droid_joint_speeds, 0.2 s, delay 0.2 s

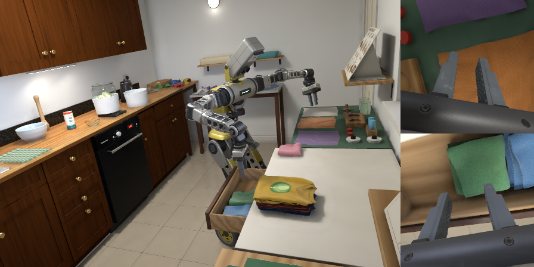R joints 100 72 -112 74 102 -79 -23, 444 -498 869, 0 9 -100, 38 -92 -8, 42. L joints 97 93 -89 117 -79 73 108, 389 357 966, 31 -29 -90, -94 6 -34, 24. Torso joints 365. Base. Camera 1284 -1514 1501, -70 64 -31, 70 70 -14

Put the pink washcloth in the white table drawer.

[0.26, -0.07, -0.16, 0.42, 0.05, -0.03, 0.44, 0.62, 0.01, -0.01, 0.01, -0.01, 0.01, 0.02, 0.00, 0.78, -0.008, 0.000, 0.000, 0.00]
